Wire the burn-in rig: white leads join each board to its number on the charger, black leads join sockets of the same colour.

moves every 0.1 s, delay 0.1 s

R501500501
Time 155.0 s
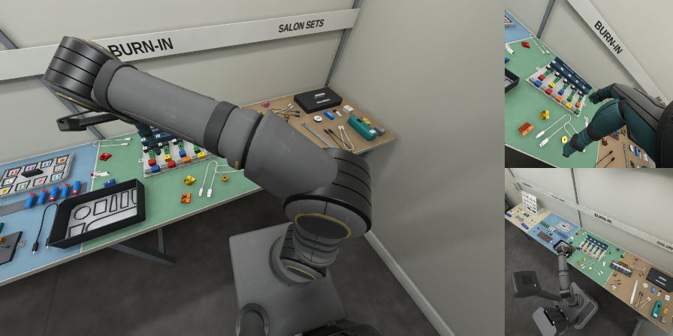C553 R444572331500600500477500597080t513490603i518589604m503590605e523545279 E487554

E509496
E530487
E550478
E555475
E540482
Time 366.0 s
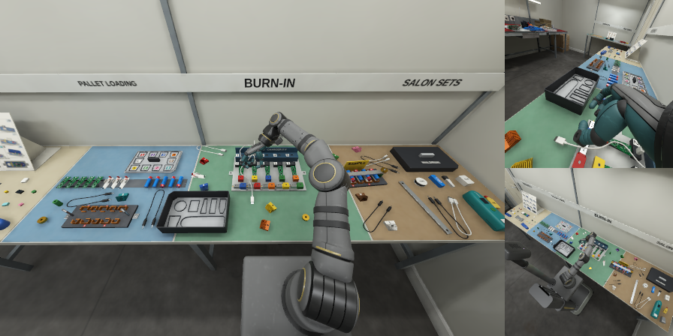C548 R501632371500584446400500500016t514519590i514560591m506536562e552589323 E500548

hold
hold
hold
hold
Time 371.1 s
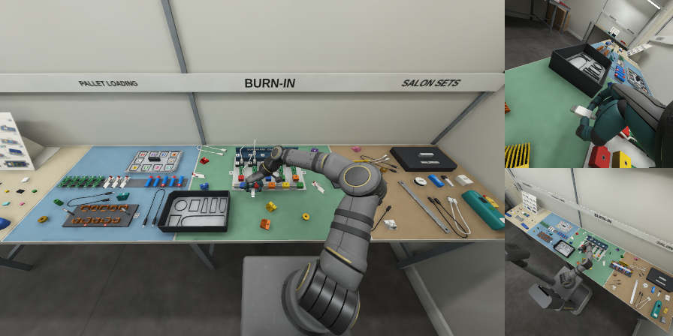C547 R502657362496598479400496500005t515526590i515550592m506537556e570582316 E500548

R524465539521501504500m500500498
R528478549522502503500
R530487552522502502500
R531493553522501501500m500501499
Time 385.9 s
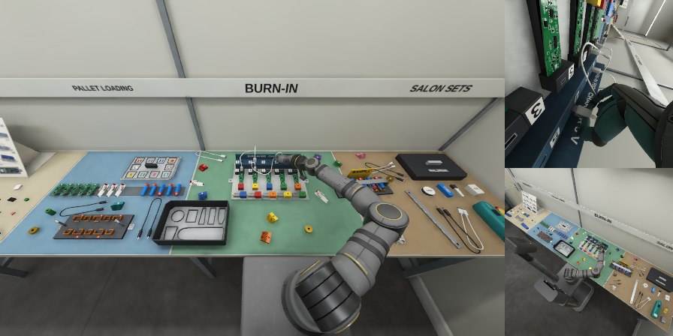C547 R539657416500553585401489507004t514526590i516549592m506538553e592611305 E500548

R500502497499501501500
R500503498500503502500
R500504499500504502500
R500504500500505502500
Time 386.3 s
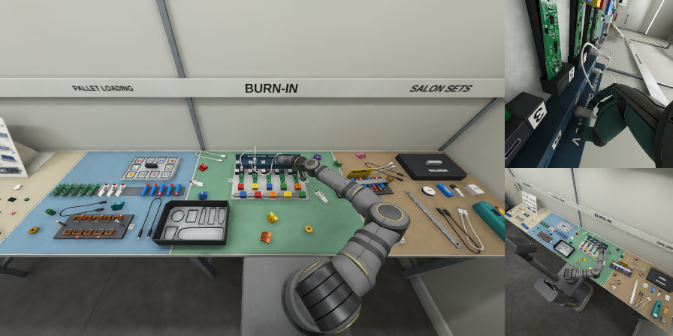C547 R539657415501553585401488509004t513526590i516550592m506538553e593611305 E500548

R501505500500505502500
R501505500500504502500
R501505500500503502500
hold
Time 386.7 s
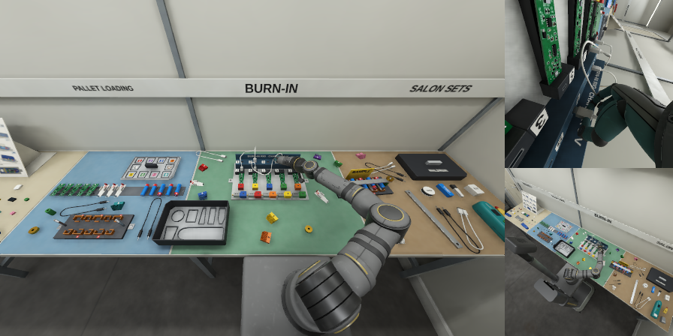C547 R539658415505553585402486514004t513527590i516550592m506538553e593611304 E500548

hold
hold
R501504500t505520489i504480486
R500506500499501500500t507528480i506474476
R500507500499502500500i506473476
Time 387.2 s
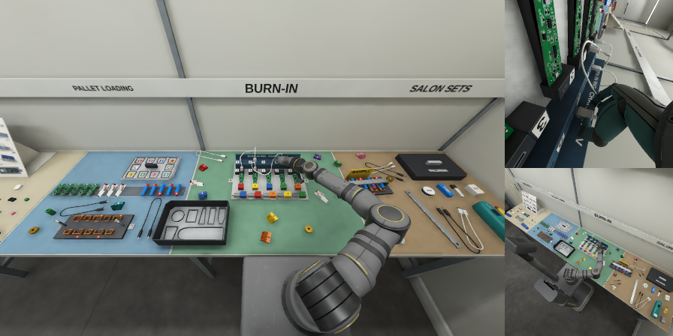C547 R539658415505553585402485515004t512527590i515550592m506538553e593612304 E500548

R500507500i507473476
R500507500500502499500t508528480
R500508500500502500500t508528479
R499509500500502500500
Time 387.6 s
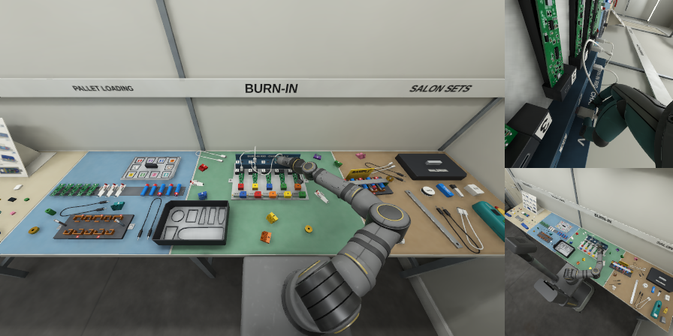C547 R540659415507553584403485518003t511528590i515550592m506538553e593611304 E500548

R499509499499502500500
R500506500
hold
hold
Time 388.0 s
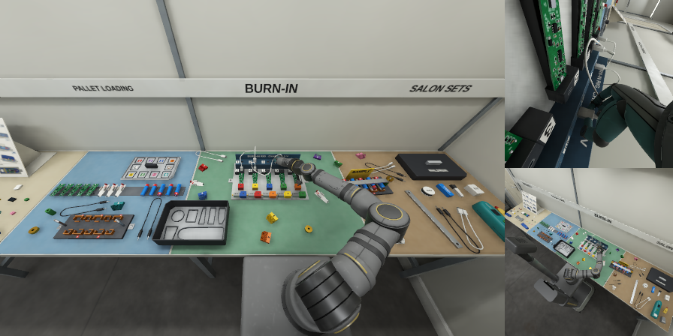C547 R540660415509553584403485520002t510529590i515550592m506538553e593611305 E500548

R500504500i507472476
R500502500t507521487i505479484m500500502
R500500500500500500500t505506496i501494495m500499506
R500499500t504493500i499507499m499500507
R500498500t504491501i499509500
R500496499t504491501i499510500m500500504
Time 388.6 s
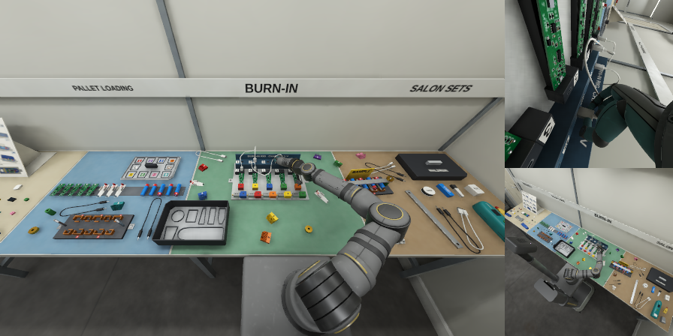C547 R540660414509553584403485520005t512527590i515551591m506537558e593611304 E500548

R500488495t501496501i499505501
R500480489i500501500
R499469483499500501500t499501500m500500501
R498462481497499502500
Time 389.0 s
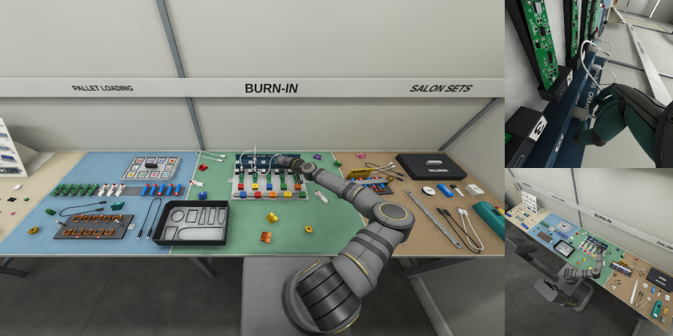C547 R540656413509553584403485520017t515519591i514560592m505537562e594607303 E500548

R498465484491498504500
R499472489485497507500
R499478493481498508500
R498480495480499509500
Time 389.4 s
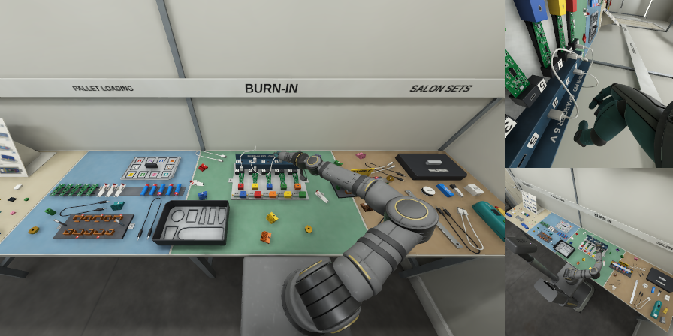C547 R539645407505561579404483520016t514520591i514559591m505537562e593593299 E500548

R495481495479500508500
R492482496478500507500
R488484497478502506500
R485486497478503504500
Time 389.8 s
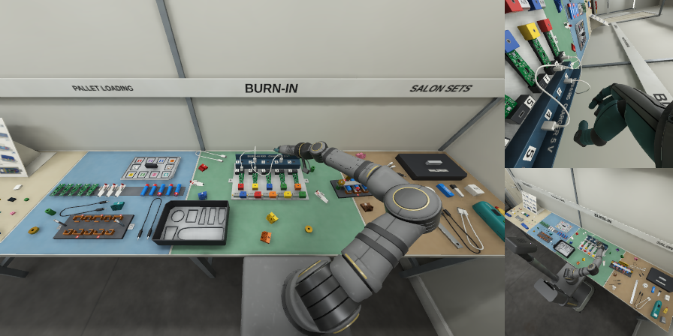C547 R537638404498579561405479524015t514520591i514559591m505537562e587582300 E500548

R482488498478505503500
R480489499479506502500
R479491500479508502500
R478493500480509501500
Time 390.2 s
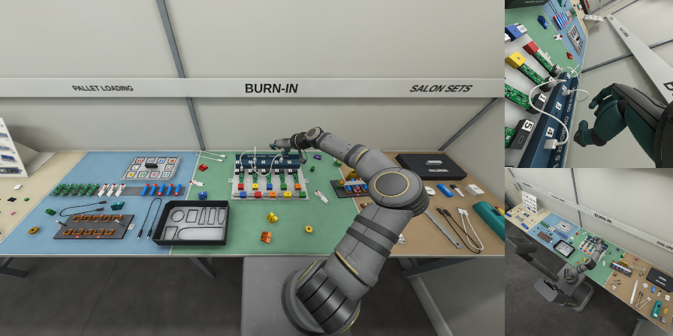C547 R531634403496593537408482535015t514520591i514559591m505537562e576574305 E500548

R478495500480511500500
R477496500481512499500
R477497500482513498500
R476497500483515497500
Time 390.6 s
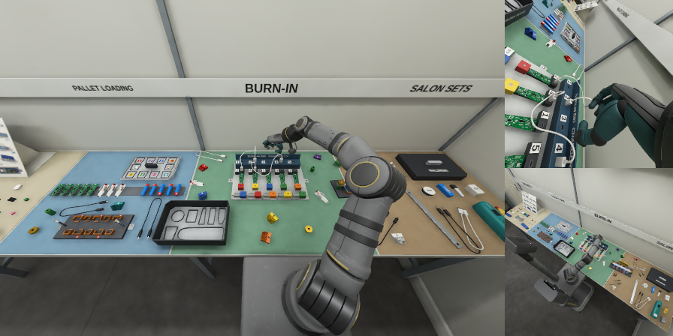C547 R523633402499599514413492549015t514520591i514559591m505537562e565571310 E500548

R476498501485516496500
R476498501486518496500
R477499501488519496500
R477499500490520497500
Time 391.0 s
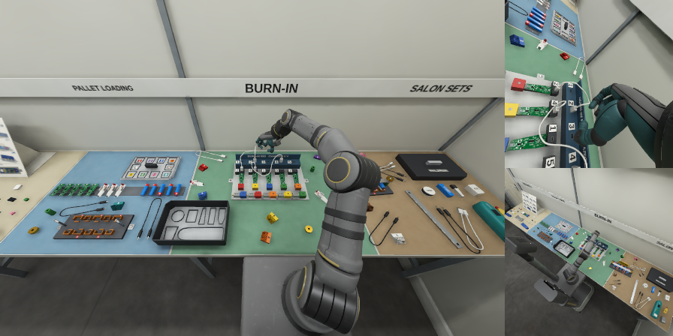C547 R515632401503600494424507565015t514520591i514559591m505537562e554571314 E500548

R477499500492520497500
R477499500493521497500
R477499500495522497500
R477499499497522497500
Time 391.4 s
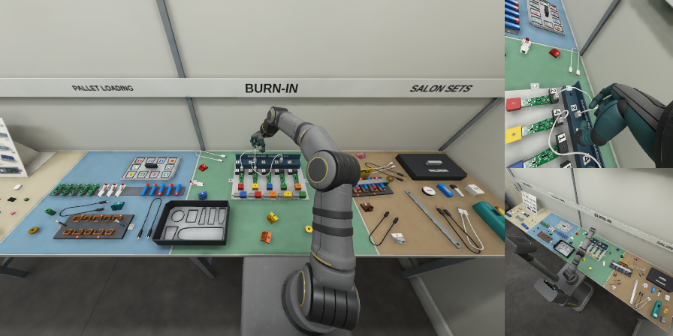C547 R506632401504598481443518580015t514520591i514559591m505537562e544571316 E500548

R478499499499522498500
R479499498500522499500
R480499499501523501500
R480499499502523501500
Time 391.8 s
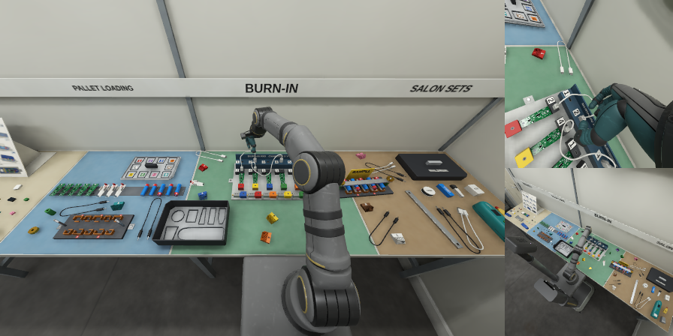C547 R498631400501597478467521592015t514520591i514559591m505537562e536569315 E500548

R480499499503522502500
R481499498505522503500
R481499498506521504500
R482499497507521505500
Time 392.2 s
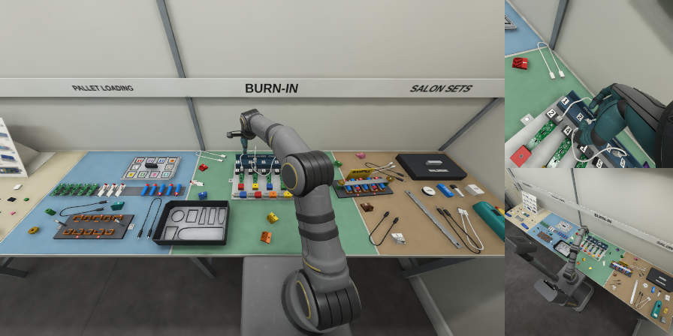C547 R491631400493598482494518598015t514520591i514559591m505537562e529568312 E500548

R482499498507521506500
R482499497507521507500
R483499498508520508500
R483499498509519508500
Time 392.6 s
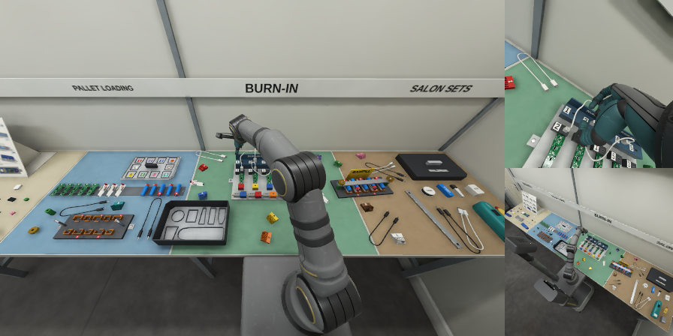C547 R484631400483598493519510598015t514520591i514559591m505537562e523565308 E500548

R484500497509518509500
R484500497509518510500
R485499497509518512500
R485499498509517512500
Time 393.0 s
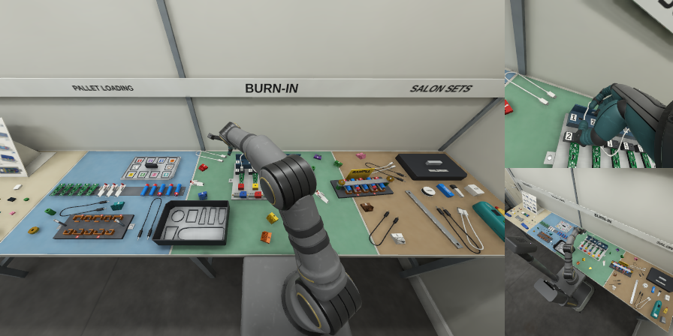C547 R477631399473596509540503592015t514520591i514559591m505537562e517564303 E500548

R485500498509517513500
R486501497509515512500
R491500498507510509500
R496499499
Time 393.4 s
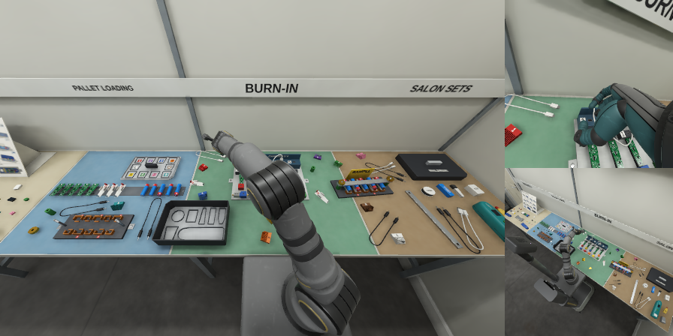C547 R471631399462589526557501582015t514520591i514559591m505537562e511564299 E500548

hold
hold
B500501500
B505508499
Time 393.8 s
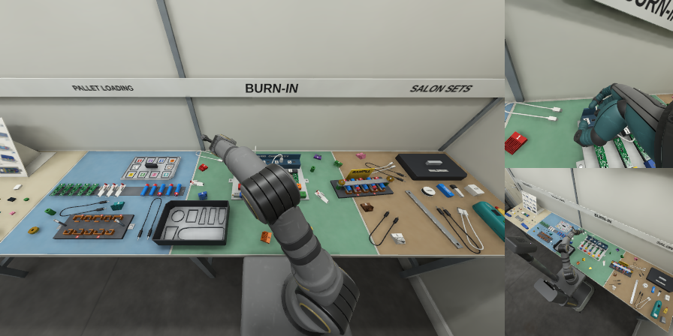C547 R470631399460586530561500579015t514520591i514559591m505537562e509564297 E500548

B512519499
B516527498
B515525498
B508514499
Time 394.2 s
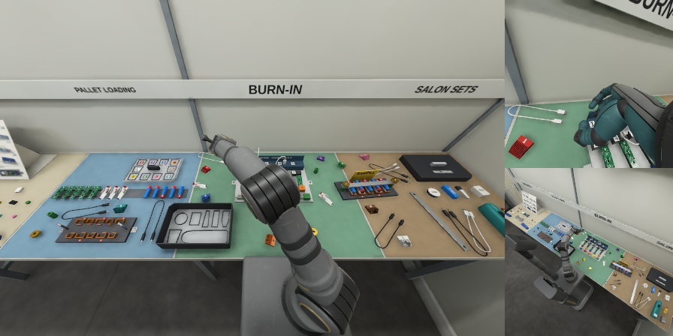C547 R470631399460586530561500580015t514520591i514559591m505537562e509564297 E500548

hold
hold
hold
hold
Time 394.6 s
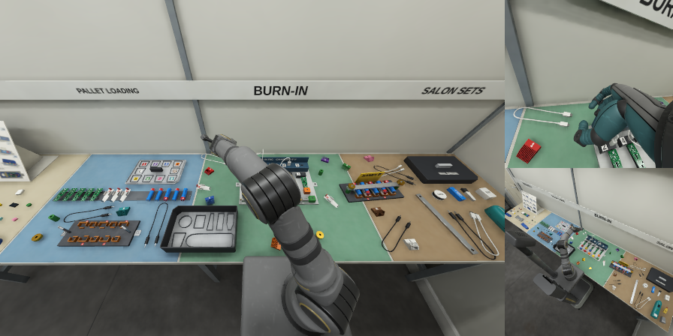C547 R470630399460586530561500580015t514520591i514559591m505537562e509564298 E500548

hold
hold
R501507504
R501516509
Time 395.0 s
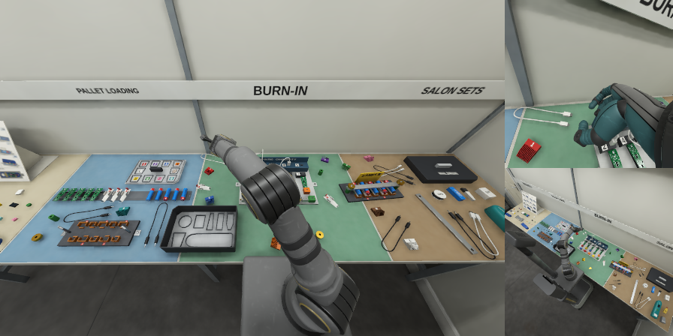C547 R470631399460586530561500580015t514520591i514559591m505537562e509564297 E500548

R501529516
R502536520
R502543523
R502545524500501500500
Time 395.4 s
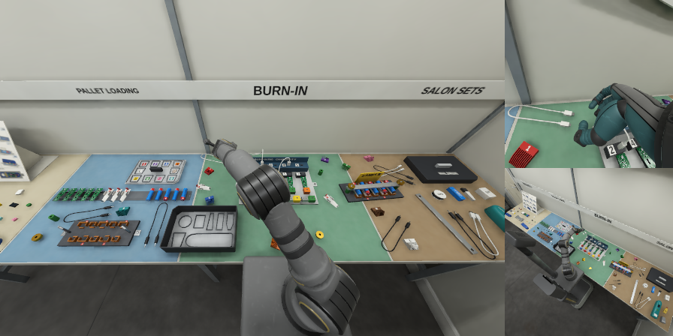C547 R470641404460587530561500580015t514520591i514559591m505537562e506570302 E500548

R502542523
R501536519
R501526514
R501517509
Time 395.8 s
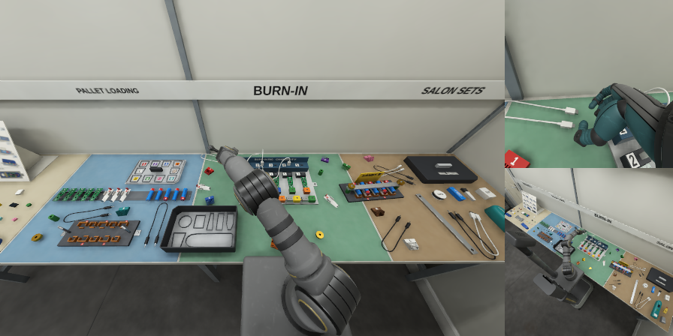C547 R470656412461587530561500579015t514520591i514559591m505537562e503582310 E500548

R501508506
R501503503
R501501501
hold
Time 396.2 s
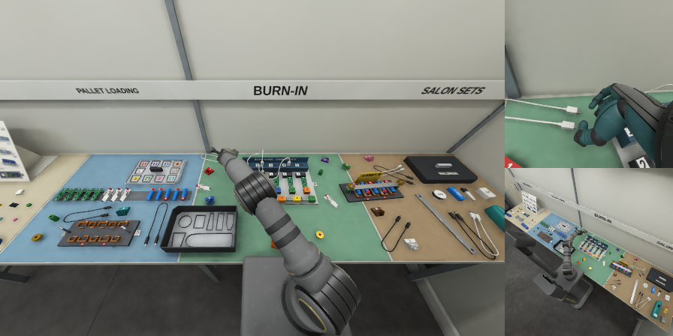C547 R470659414460587530561500579015t514520591i514559591m505537562e503587312 E500548

hold
hold
R495505503
R489512506500501500500
R481521511501502500500
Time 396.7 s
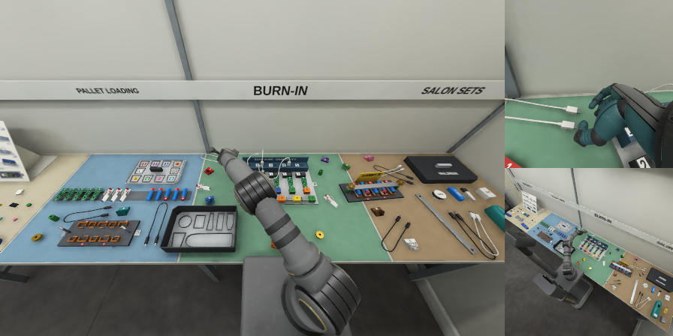C547 R470660414460587530561500579015t514520591i514559591m505537562e503588313 E500548

R477525513
R480526511
R487524508500501500500
R493518505
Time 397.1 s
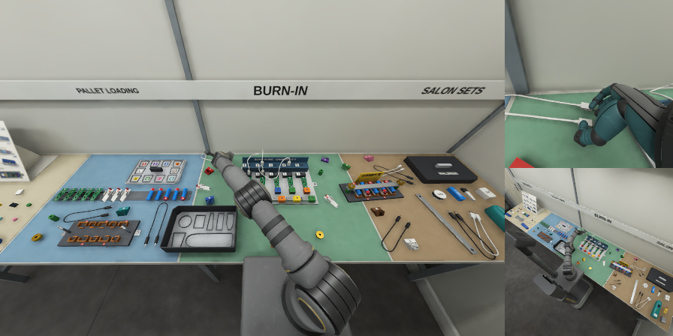C547 R462668418461587532563500578015t514520591i514559591m505537562e502603317 E500548

R497513503
R502508501
R506505499
R508504497
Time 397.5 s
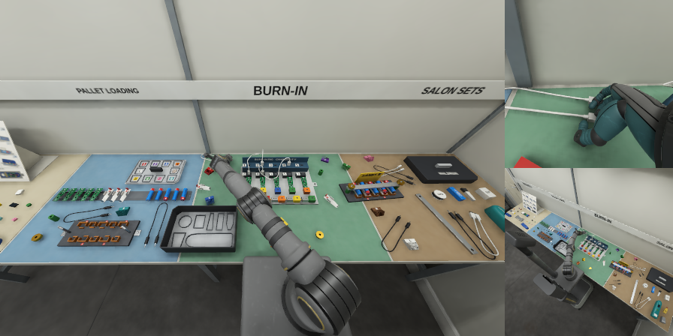C547 R460673420462587532563499577015t514520591i514559591m505537562e502612318 E500548

R510504497
R508504497
hold
Ri498501502
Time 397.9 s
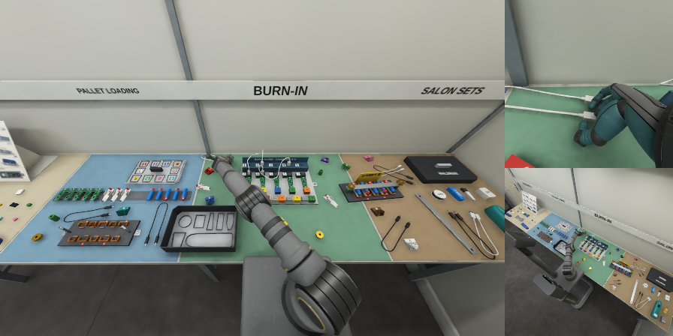C547 R462674419462586533563499578015t514520591i515558591m505537562e501608318 E500548

R503503500
Ri498502502
hold
Ri499502500
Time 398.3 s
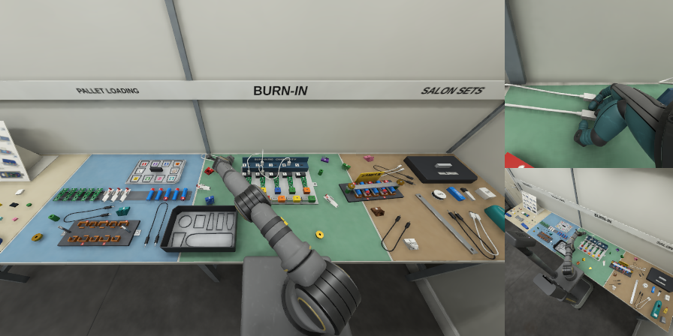C547 R463674419462587532563499577015t514520591i514558592m505537562e501607317 E500548

Rt501503500i500497500
Rt501505500i501495500
hold
Rt500504500i501494500
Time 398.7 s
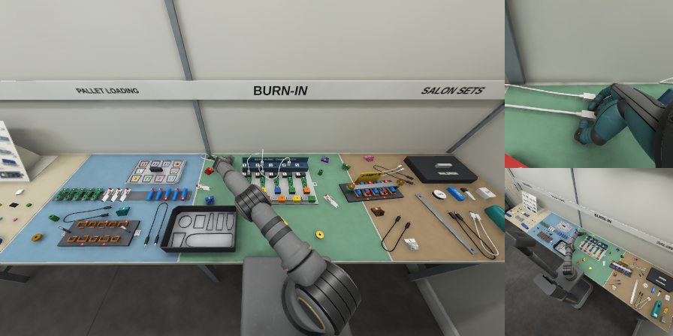C547 R463674419462587532563499577010t515523591i515555592m505537562e501607317 E500548

Ri501494500
Ri501494500
Rt500502500i500499500
Rt500501499i500497498
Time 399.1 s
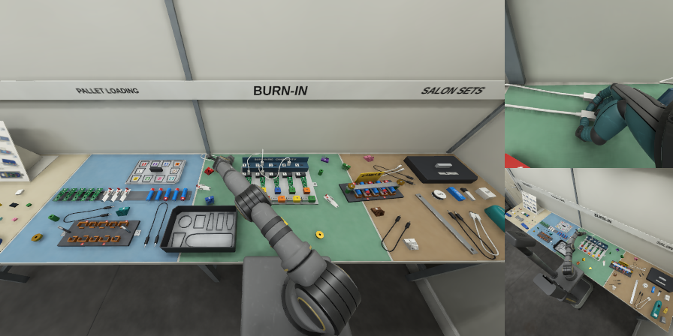C547 R463674419462587532563500577005t515525591i516549593m505537562e502607317 E500548

Rt500507496i501491494m500500498
Rt501513493i503486491m500500497
Rt501512494i502489493
Rt500507497i501493497m500500497
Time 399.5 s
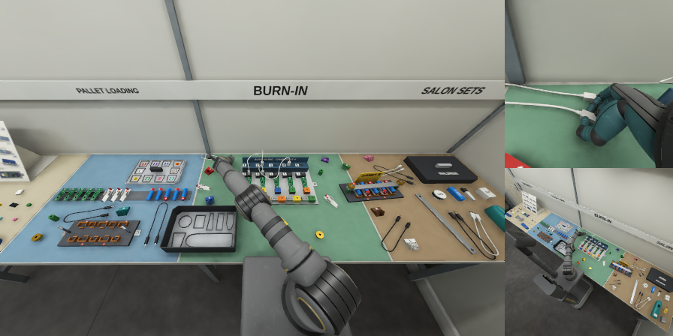C547 R463675419462587532563500577003t515526590i515548591m505537560e502607317 E500548

Rt500504498i500495498
Rm500500497
Ri500495497
R501499500t501507498i501492497m500500497
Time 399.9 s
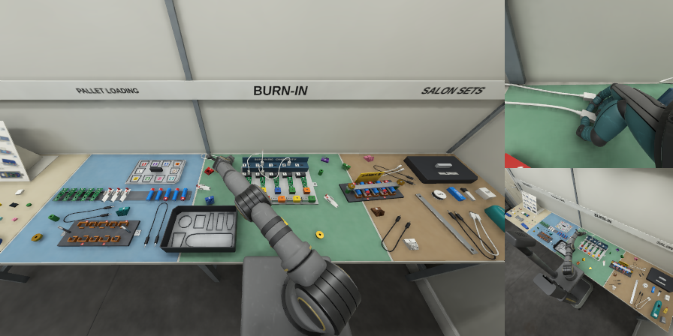C547 R463674419462587532563500577003t515526590i516548592m505537557e502607317 E500548

hold
hold
R500497500t501508497m500501498
R500489500
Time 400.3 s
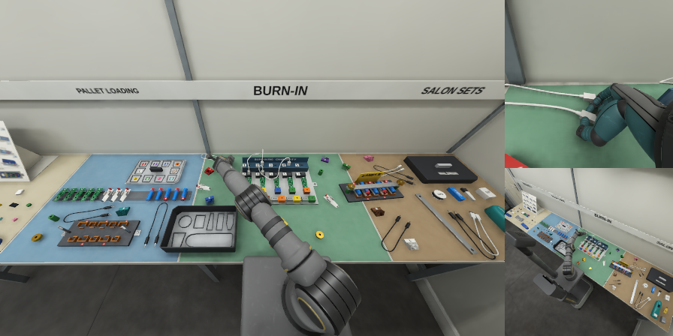C547 R463674419462587532563500577003t515526591i515547592m506537554e502607317 E500548

R501477500
R502462499500501501500
R502450497500503501500
R503441495500507500500
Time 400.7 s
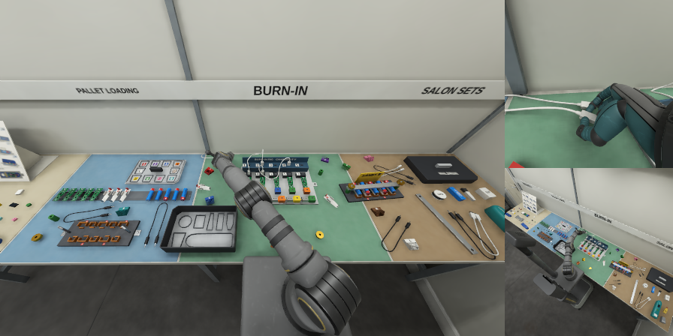C547 R463665419461586532564500577004t515526591i515547592m506538553e502602317 E500548

R504436492500511500500
R507435489500513500500t501509496i502492495
R510435486500513500500t501510495i502491494
R512436484500513500500t501512494i502489493
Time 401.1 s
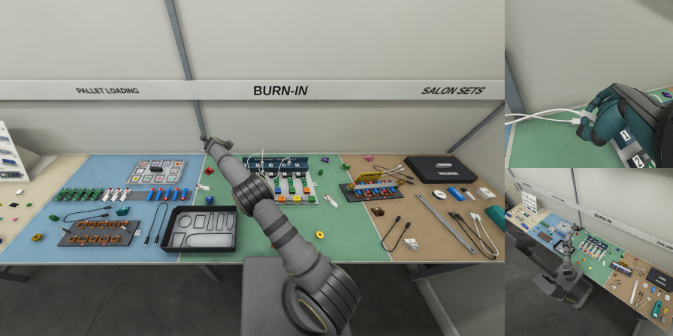C547 R465643416465586537573500568004t515526591i516547592m506538553e501589313 E500548

R513436483500513500500t502513493i502488492
R514437481499513500500t502515492i502487491
R515438480499513499500t502516491i503485490
R516439477500513499500
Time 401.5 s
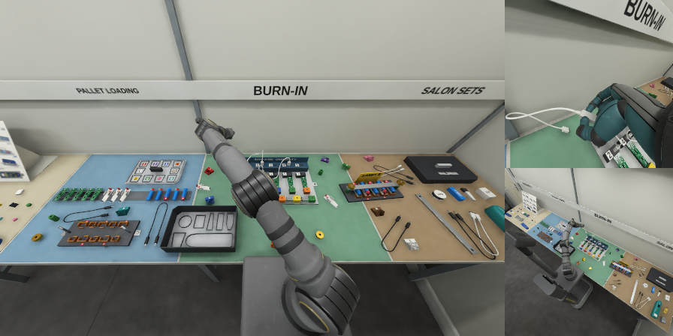C547 R469621410472586542583500556004t515526591i516547592m506538553e503579307 E500548

R517440475500513500500
R517442472500512500500
R518444469500513500500
R516448464500513499500
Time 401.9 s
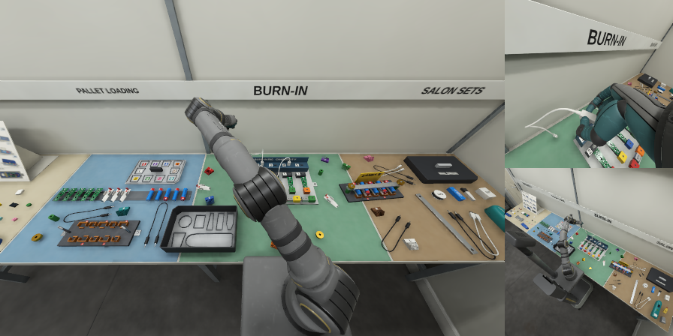C547 R475600401478586546590500543004t515526591i515547592m506538553e505570301 E500548

R514452458500515500500
R509459451499517500500
R504467445499520500500
R496477442500521500500
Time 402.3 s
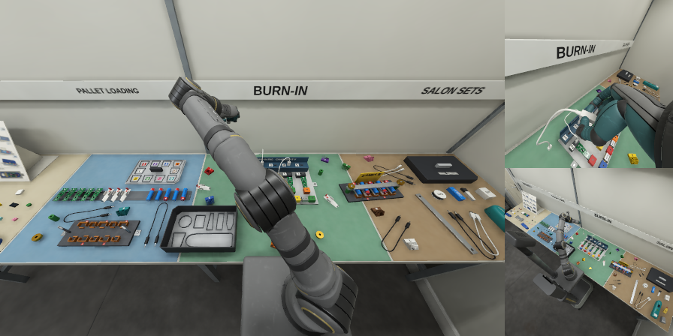C547 R479583385487586549597500525004t515526591i515547592m506538553e506564294 E500548

R493485442500521499500
R497490443500518499500
R505493446499515499500e510485477
R510494454499512500500
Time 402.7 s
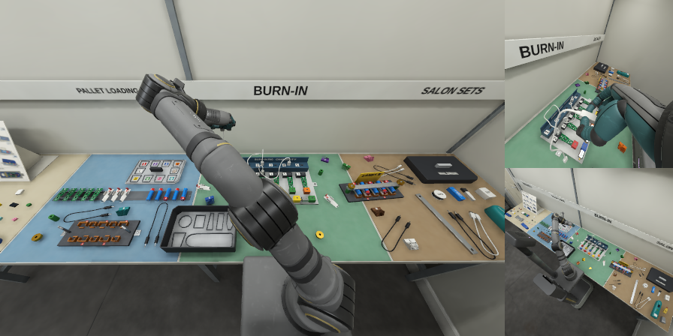C547 R478577365499586551600500501004t515526591i515547592m506538553e505561286 E500548

R510496464500509500500
R506498479
Rt502514492i503487491
Rt501510495i502491494m500500499
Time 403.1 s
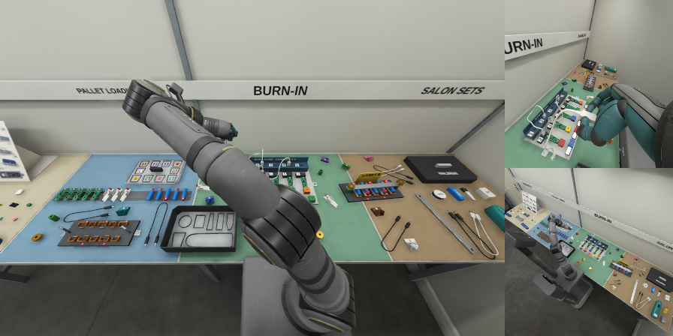C547 R481576353504586551600500491004t515526591i515547592m506538553e510555279 E500548

R501501501499500500500t501508497i502493496
Ri501493496
hold
hold
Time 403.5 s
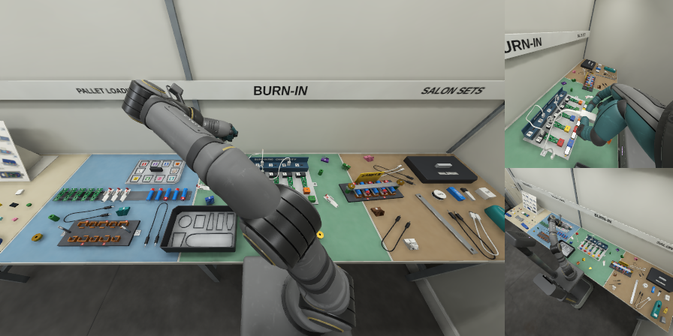C547 R481576353504586550600500491004t515526591i516547592m506538552e510555279 E500548

hold
hold
hold
hold
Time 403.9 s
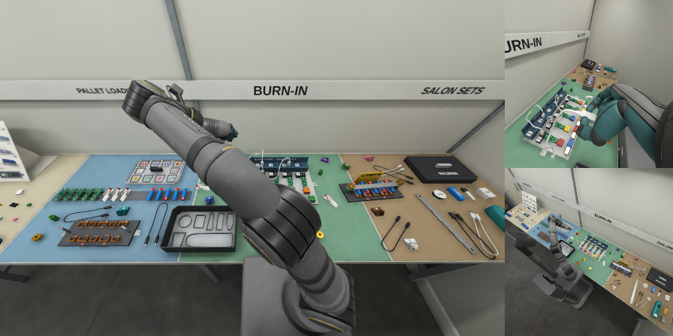C547 R481576353504586550600500491004t515526591i515547592m506538552e510555279 E500548

hold
hold
hold
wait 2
B495496500
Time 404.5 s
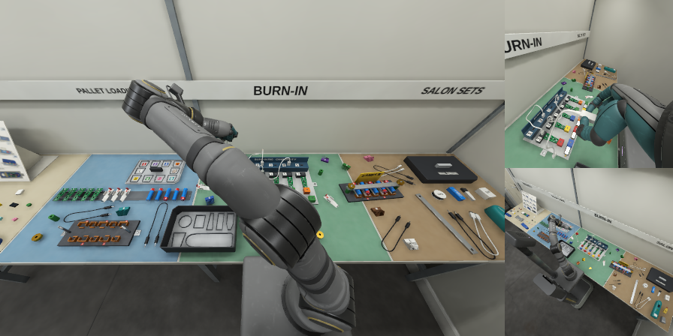C547 R481576353504586550600500491004t515526591i515547592m506538552e510555279 E500548

B485487501
B472477501
B462469501
B457464501
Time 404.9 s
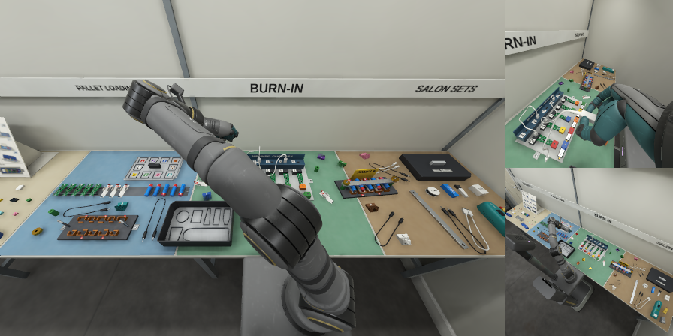C547 R482576353505587550600500491004t515526591i515547592m506538552e509555280 E500548

B456463502
B459466502
B466473502
B478482501
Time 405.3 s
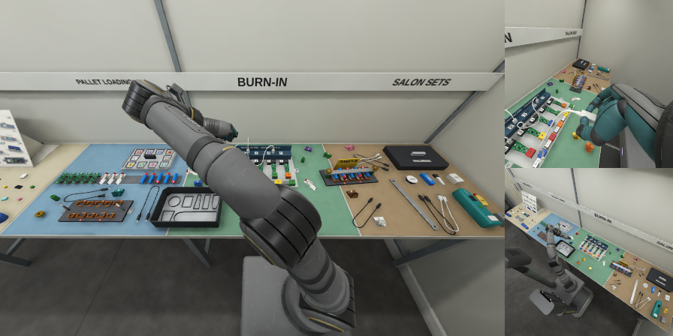C547 R481576353504586550600500491004t515526591i515547592m506538552e508555282 E500548

B490492500
R499501504
hold
hold
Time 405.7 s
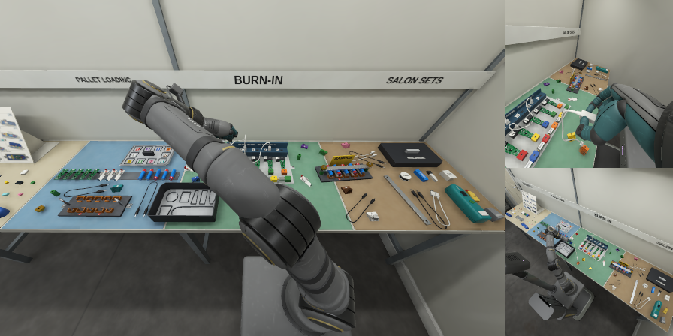C547 R481576353504587550600500491004t515526591i515547592m506538552e510555279 E500548

hold
hold
hold
hold
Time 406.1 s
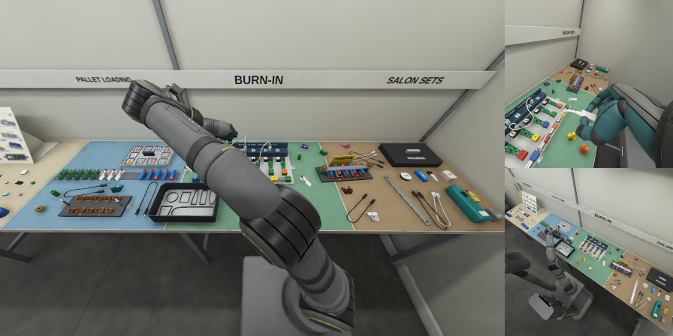C547 R481576353504586550600500491004t515526591i515547592m506538552e510555279 E500548

hold
hold
R501509501t500508496
R502520501
